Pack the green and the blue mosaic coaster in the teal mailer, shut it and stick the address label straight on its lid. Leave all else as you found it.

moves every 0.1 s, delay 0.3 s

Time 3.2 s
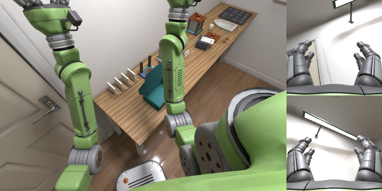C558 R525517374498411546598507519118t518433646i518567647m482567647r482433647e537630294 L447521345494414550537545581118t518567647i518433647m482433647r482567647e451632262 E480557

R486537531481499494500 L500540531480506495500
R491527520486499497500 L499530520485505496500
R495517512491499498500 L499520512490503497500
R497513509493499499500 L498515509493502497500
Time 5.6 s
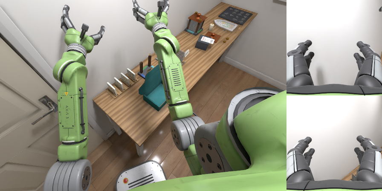C558 R506572407475494597597505525118t518433646i518567647m482567647r482433647e539610279 L440574376492500600585552506118t518567647i518433647m482433647r482567647e450613246 E480557

R491528461473495494500e496509506 L466532459475486476500
R492539461472495492500 L465540458474484479500
R495543460471495489500e496502505 L466540456475483482500
R499548457471494486500e494508511 L467540454475483485500
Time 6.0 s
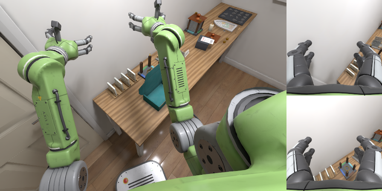C558 R502581393470531590596510528118t518433646i518567647m482567647r482433647e538612280 L426585360485537592598518509118t518567647i518433647m482433647r482567647e447611244 E480557

R502539463476494485500 L471532460479486488500
R504529471482495487500e496500505 L478523468484489492500
R504518481488496492500e497503507 L488514479490493496500
R502506493495498496500 L496504492
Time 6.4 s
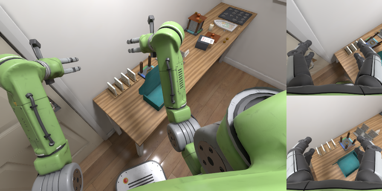C558 R501600377473564572595505531118t518433646i518567647m482567647r482433647e537615280 L413601343479566572596502527118t518567647i518433647m482433647r482567647e445611243 E480557

hold
R501501499 L501500499
hold
E512497
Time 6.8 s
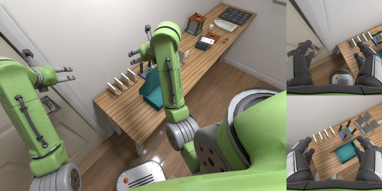C558 R502607370477575562594500535118t518433646i518567647m482567647r482433647e536615281 L409607336477575562594500535118t518567647i518433647m482433647r482567647e444610243 E480557

E537490
E563483
E575479
E565482
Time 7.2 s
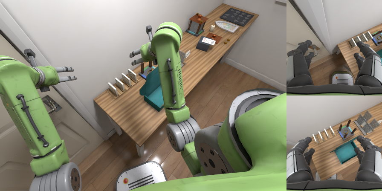C557 R510607370480575563595500530118t518433646i518567647m482567647r482433647e538615279 L414607340480575563595500530118t518567647i518433647m482433647r482567647e445610245 E483556

hold
hold
hold
hold
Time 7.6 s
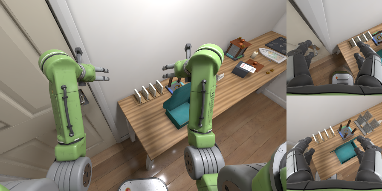C553 R548609362498575566600500503118t518433646i518567647m482567647r482433647e550617267 L448609359498575566600500503118t518567647i518433647m482433647r482567647e451612259 E499552

hold
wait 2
B501497502
B502489509
B504480516
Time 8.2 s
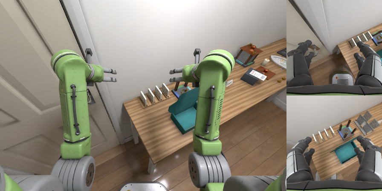C552 R550609361500575566600500501118t518433646i518567647m482567647r482433647e551617265 L450609360500575566600500500118t518567647i518433647m482433647r482567647e452612260 E500552

B505479517
R507501500500500501500 B503487510
hold
B500500500
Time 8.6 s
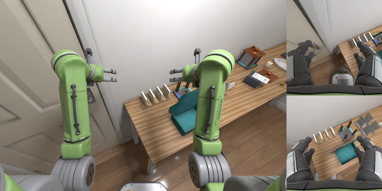C552 R551608361500575566600499501118t518433646i518567647m482567647r482433647e552617265 L451609360500575566600499500118t518567647i518433647m482433647r482567647e453612261 E500552

R489496496 B500499501
B500498503
B501497504
B501495504
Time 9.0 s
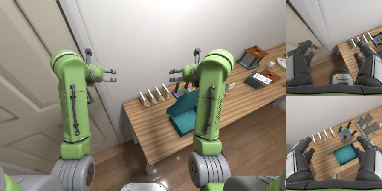C552 R550609360499575566600500501118t518433646i518567647m482567647r482433647e551617265 L450609360500575566600500501118t518567647i518433647m482433647r482567647e452612260 E500552

B501493504
B502493505
B502493505
B502492506
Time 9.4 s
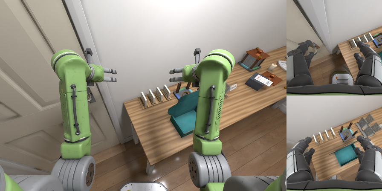C552 R551609361500575566600500501118t518433646i518567647m482567647r482433647e552617266 L451609360500575566600500500118t518567647i518433647m482433647r482567647e452612261 E500552

B502492507
B502492507
B502491507
B502490508
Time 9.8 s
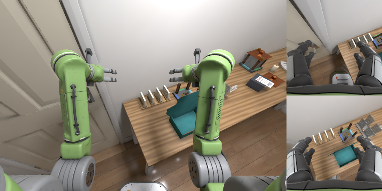C552 R550609361499575566600500501118t518433646i518567647m482567647r482433647e551617265 L450609360500575566600500500118t518567647i518433647m482433647r482567647e452612260 E500552

B502490508
B502489508
B502489508
B502490509
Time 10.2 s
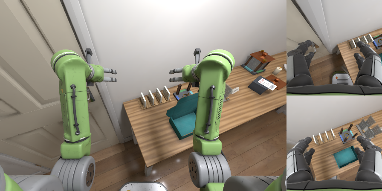C552 R550609361500575566600500501118t518433646i518567647m482567647r482433647e551617265 L450609360500575566600500500118t518567647i518433647m482433647r482567647e452612260 E500552

B502490509
B502490508
B502490508
B502490508
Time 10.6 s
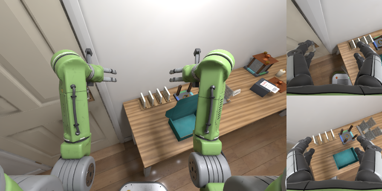C552 R550609361499575566600500501118t518433646i518567647m482567647r482433647e551617266 L450609360500575566600500500118t518567647i518433647m482433647r482567647e452612260 E500552

B502490508
B502490507
B502491507
B502492507
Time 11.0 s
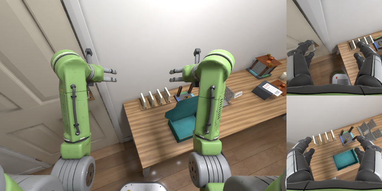C552 R550609361500575566600500501118t518433646i518567647m482567647r482433647e551617265 L450609360500575566600500500118t518567647i518433647m482433647r482567647e452612260 E500552

B502493506
B502493505
B501493505
B501494505
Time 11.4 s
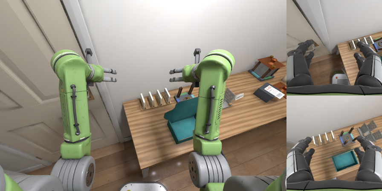C552 R550609361499575566600500501118t518433646i518567647m482567647r482433647e551617265 L450609360500575566600500500118t518567647i518433647m482433647r482567647e452612260 E500552

B501495504
B501496503
B500497502
B500498502
